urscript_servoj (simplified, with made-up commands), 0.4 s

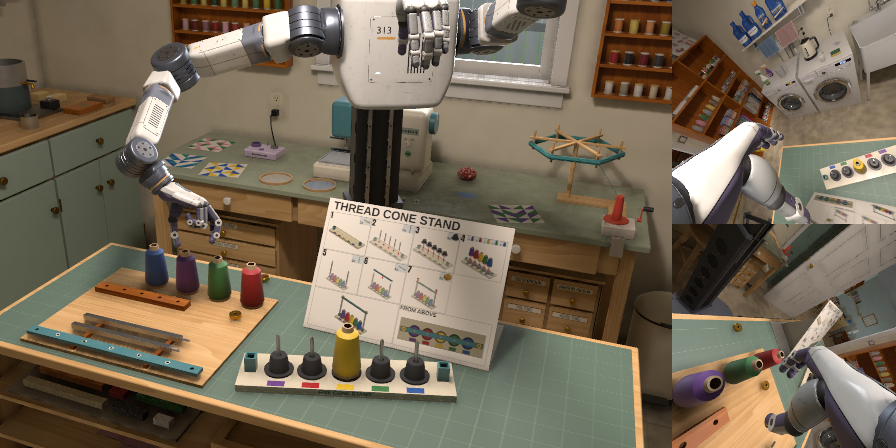R joints -48 66 25 89 120 -68 -130, 299 -504 179, 29 6 -95, -6 100 4, 62, tips 15 8 125, 24 85 126, 6 85 125, -10 40 66, -21 39 60. L joints 111 2 -77 78 72 -98 73, 557 -96 635, 0 0 -100, -100 0 0, 96, tips 15 12 123, 21 -106 124, 4 -106 125, -13 -107 122, -28 -104 102. Torso joints 926. Base. Camera 1734 -420 840, -90 15 -40, 16 99 2
right: servoj([-0.8432, 1.1576, 0.4349, 1.5485, 2.0906, -1.1928, -2.2703])
right: rq_move(91)
right: set_thumb([0.015, 0.008, 0.125])
right: set_index([0.024, 0.085, 0.126])
right: set_middle([0.006, 0.085, 0.125])
right: set_ring([-0.010, 0.040, 0.066])
right: set_little([-0.021, 0.039, 0.060])
left: servoj([1.9349, 0.0333, -1.3472, 1.3567, 1.2487, -1.7108, 1.2705])
left: rq_move(0)
left: set_thumb([0.015, 0.012, 0.123])
left: set_index([0.021, -0.106, 0.124])
left: set_middle([0.004, -0.106, 0.125])
left: set_ring([-0.013, -0.107, 0.122])
left: set_little([-0.028, -0.104, 0.102])
set_torso([0.926])
set_base([0.000, 0.000, 0.0000])

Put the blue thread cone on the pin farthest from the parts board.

right: servoj([-0.8721, 1.0673, 0.5487, 1.3616, 1.9894, -1.3931, -2.2629])
right: set_thumb([0.015, 0.009, 0.125])
right: set_index([0.024, 0.086, 0.126])
right: set_ring([-0.010, 0.040, 0.065])
right: set_little([-0.021, 0.039, 0.059])
left: servoj([1.9364, 0.0324, -1.3469, 1.3545, 1.2492, -1.7117, 1.2688])
set_base([0.000, 0.000, 0.0002])
